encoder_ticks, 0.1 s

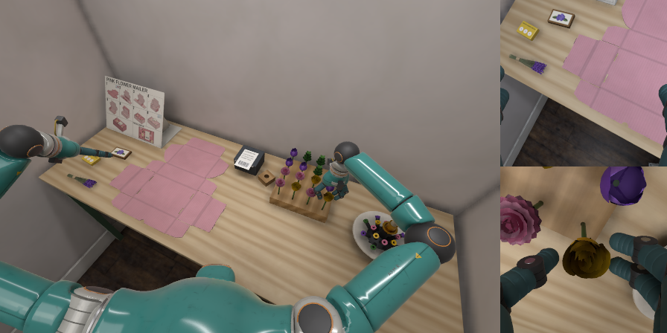R joints 88 80 -65 92 97 -92 112, 506 -357 152, -1 0 -100, 20 -98 0, 42, tips 0 -30 145, 12 30 147, -12 29 146. L joints 30 104 22 111 -95 93 -62, 457 465 386, 60 23 -77, 8 -97 -23, 126, tips 0 75 145, 12 -74 147, -12 -74 147. Torso joints 453. Base. Camera 6 -117 898, 64 7 -76, 9 -100 -2
3049,2954,1309,3099,3149,1006,3323,42,0,-30,145,12,30,147,-12,29,146,2394,3231,2297,3307,963,3101,1347,126,0,75,145,12,-74,147,-12,-74,147,453,0,0,2048

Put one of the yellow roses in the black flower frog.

3044,2954,1308,3101,3146,1012,3324,43,0,-30,145,12,30,147,-12,29,146,2394,3231,2297,3307,963,3101,1347,126,0,75,145,12,-74,147,-12,-74,147,453,0,0,2048
